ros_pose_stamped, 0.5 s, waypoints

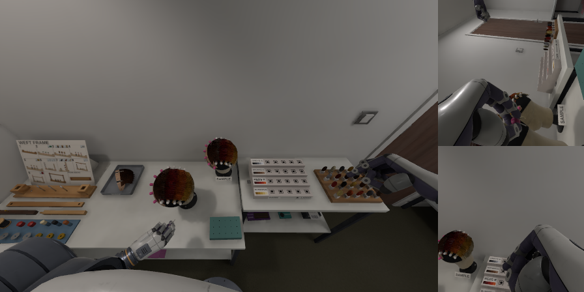R 439 -284 522, 18 63 -76, 96 5 27, 0, tips 21 44 81, 18 48 125, 6 44 75, -10 40 66, -22 39 59. L 278 260 209, 87 -7 -48, -23 81 -53, 3, tips 15 -37 124, 24 -55 125, 6 -54 125, -11 -42 56, -22 -42 51. Base. Head 13 44. Camera 129 19 856, 70 17 -70, 23 -97 0
right_pose: {position: {x: 0.4392, y: -0.2840, z: 0.5216}, orientation: {x: -0.615, y: -0.708, z: -0.314, w: 0.146}}
right_gripper: {position: 0.0000}
right_thumb: {thumb_x: 0.0209, thumb_y: 0.0437, thumb_z: 0.0805}
right_index: {index_x: 0.0176, index_y: 0.0480, index_z: 0.1246}
right_middle: {middle_x: 0.0057, middle_y: 0.0435, middle_z: 0.0747}
right_ring: {ring_x: -0.0099, ring_y: 0.0405, ring_z: 0.0661}
right_little: {little_x: -0.0220, little_y: 0.0390, little_z: 0.0594}
left_pose: {position: {x: 0.2775, y: 0.2601, z: 0.2085}, orientation: {x: -0.246, y: 0.826, z: -0.182, w: 0.474}}
left_gripper: {position: 0.0030}
left_thumb: {thumb_x: 0.0154, thumb_y: -0.0366, thumb_z: 0.1240}
left_index: {index_x: 0.0236, index_y: -0.0554, index_z: 0.1249}
left_middle: {middle_x: 0.0056, middle_y: -0.0538, middle_z: 0.1254}
left_ring: {ring_x: -0.0105, ring_y: -0.0423, ring_z: 0.0559}
left_little: {little_x: -0.0220, little_y: -0.0417, little_z: 0.0509}
base: {forward: 0.0000, left: 0.0000, turn_left: 0.000}
head: {pan: 0.233, tilt: 0.769}

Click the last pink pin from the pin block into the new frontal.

right_pose: {position: {x: 0.4395, y: -0.2841, z: 0.5214}, orientation: {x: -0.615, y: -0.708, z: -0.314, w: 0.146}}
right_thumb: {thumb_x: 0.0209, thumb_y: 0.0438, thumb_z: 0.0806}
right_index: {index_x: 0.0172, index_y: 0.0480, index_z: 0.1246}
right_middle: {middle_x: 0.0057, middle_y: 0.0433, middle_z: 0.0749}
right_ring: {ring_x: -0.0100, ring_y: 0.0405, ring_z: 0.0660}
right_little: {little_x: -0.0219, little_y: 0.0391, little_z: 0.0593}
left_pose: {position: {x: 0.2630, y: 0.3243, z: 0.2258}, orientation: {x: -0.174, y: 0.712, z: -0.236, w: 0.638}}
left_gripper: {position: 0.0000}
left_thumb: {thumb_x: 0.0156, thumb_y: -0.0464, thumb_z: 0.1211}
left_index: {index_x: 0.0225, index_y: -0.0509, index_z: 0.1235}
left_middle: {middle_x: 0.0054, middle_y: -0.0494, middle_z: 0.1235}
left_ring: {ring_x: -0.0107, ring_y: -0.0426, ring_z: 0.0556}
left_little: {little_x: -0.0216, little_y: -0.0417, little_z: 0.0509}
